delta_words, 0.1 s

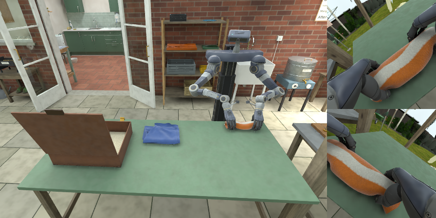R 571 928 1234, 15 99 -2, 10 -4 -99, 47, tips 16 23 125, 21 82 126, 5 88 125, -12 90 122, -28 91 109. L 745 928 1225, -15 99 0, 21 3 98, 64, tips 15 -11 125, 21 -87 126, 4 -94 125, -13 -90 122, -28 -91 108. Base. Camera 1744, -1 52 85, 100 2 0

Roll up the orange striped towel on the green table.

R down 1 tipaway 0 close 19t500505497i500489498m500486499r500486500l500486501 L right 0 tipaway 0 close 4t500499500i500502500m500504500r500505500l500504501 B500500500
